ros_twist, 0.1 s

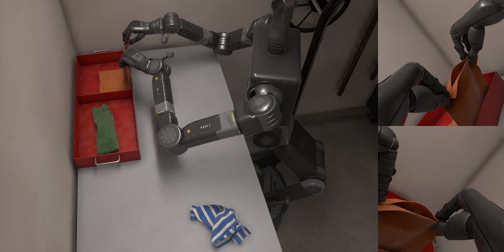R 630 -215 178, 60 12 -79, 78 15 61, 0, tips 16 41 125, 23 53 126, 8 52 126, -12 47 122, -28 49 109. L 595 -96 169, 54 -30 -79, -69 38 -61, 0, tips 16 -39 126, 22 -52 126, 4 -46 125, -13 -47 122, -28 -49 110. Base. Camera 135 1026 1234, 10 -61 -79, -99 -17 0

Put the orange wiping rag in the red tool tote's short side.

right_twist: {linear: {x: 0.098, y: 0.040, z: -0.046}, angular: {x: -0.02, y: 0.09, z: -0.01}}
right_gripper: {position: 0.001}
right_thumb: {thumb_x: 0.000, thumb_y: 0.000, thumb_z: 0.000}
right_index: {index_x: 0.000, index_y: 0.000, index_z: 0.000}
right_middle: {middle_x: 0.000, middle_y: 0.000, middle_z: 0.000}
right_ring: {ring_x: 0.000, ring_y: 0.000, ring_z: 0.000}
right_little: {little_x: 0.000, little_y: 0.000, little_z: 0.000}
left_twist: {linear: {x: 0.081, y: 0.029, z: -0.041}, angular: {x: 0.02, y: 0.13, z: -0.01}}
left_gripper: {position: 0.000}
left_thumb: {thumb_x: 0.000, thumb_y: 0.000, thumb_z: 0.000}
left_index: {index_x: 0.000, index_y: 0.000, index_z: 0.000}
left_middle: {middle_x: 0.000, middle_y: 0.000, middle_z: 0.000}
left_ring: {ring_x: 0.000, ring_y: 0.000, ring_z: 0.000}
left_little: {little_x: 0.000, little_y: 0.000, little_z: 0.000}
cmd_vel: {linear: {x: 0.000, y: 0.000}, angular: {z: 0.00}}
